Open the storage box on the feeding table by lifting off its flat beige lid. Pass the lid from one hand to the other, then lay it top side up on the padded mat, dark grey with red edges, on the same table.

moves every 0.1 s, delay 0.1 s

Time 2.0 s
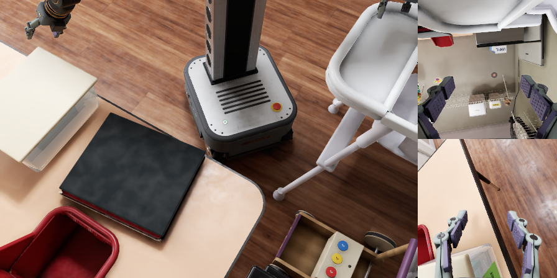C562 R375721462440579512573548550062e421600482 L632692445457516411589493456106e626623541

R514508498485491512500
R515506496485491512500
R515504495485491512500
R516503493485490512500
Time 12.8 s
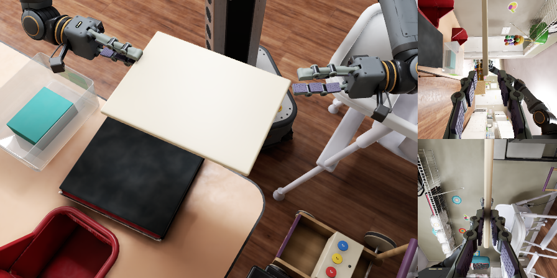C562 R463655382591500458499600500011e416586451 L548655367400499491501400500037e595623446

L480500500
hold
L495499502
hold
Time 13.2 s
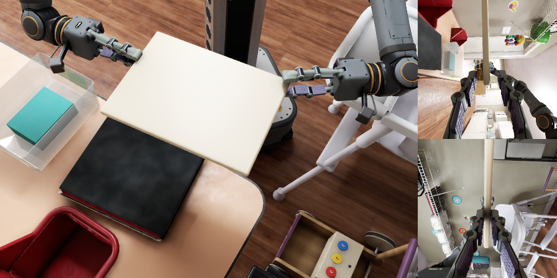C562 R463655382591500458499600500011e416586451 L541655366400499491501400501037e592622445

L500498502500500500463
hold
hold
hold
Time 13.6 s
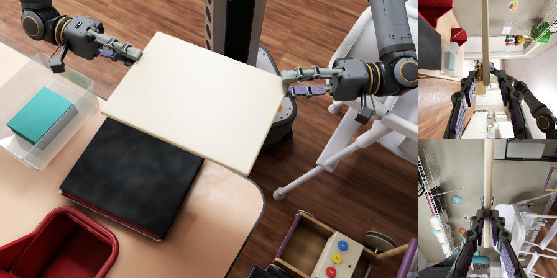C562 R463655382591500458499600500011e416586451 L541655366400499491501400501035e591622445

hold
hold
hold
hold
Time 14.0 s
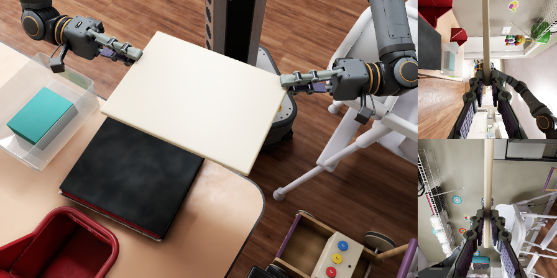C562 R463655383591500458500600500011e416586451 L541655366400499491501400501011e591622445

hold
hold
R500497502500500500529
hold
